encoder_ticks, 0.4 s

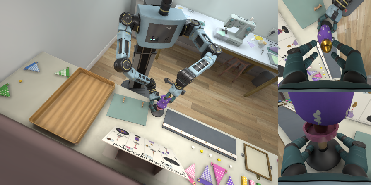R joints 59 12 -122 83 -23 -70 -146, 513 8 41, 92 21 -34, 21 -98 -2, 59, tips 19 -38 131, 19 38 131, -19 37 131, -19 -38 131. L joints 91 12 -88 70 -89 92 -169, 526 20 267, 0 0 -100, -68 73 0, 38, tips 19 27 131, 19 -27 131, -19 -27 131, -19 27 131. Torso joints 777. Base. Camera 865 -350 937, -49 21 -85, 14 98 16
2715,2186,660,2997,1783,1254,390,59,19,-38,131,19,38,131,-19,37,131,-19,-38,131,3089,2185,1045,2848,1034,3100,131,38,19,27,131,19,-27,131,-19,-27,131,-19,27,131,777,0,0,2048

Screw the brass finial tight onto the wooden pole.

2710,2176,656,2979,1791,1262,382,59,19,-38,131,19,38,131,-19,28,131,-19,-40,131,3089,2193,1043,2848,1032,3101,156,25,19,23,130,19,-21,130,-19,-21,130,-19,21,130,776,0,0,2048
